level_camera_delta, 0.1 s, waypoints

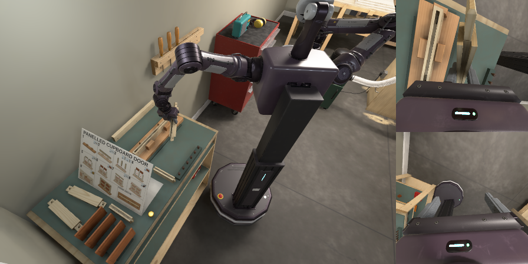R 729 722 1189, 0 100 0, 100 0 0, 110. L -101 904 841, 28 95 16, 93 -22 -31, 22. Base. Camera 1050, 4 76 64, 100 -5 0

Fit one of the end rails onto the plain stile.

R501500501500500500500 L500477521526505493478 B500500500
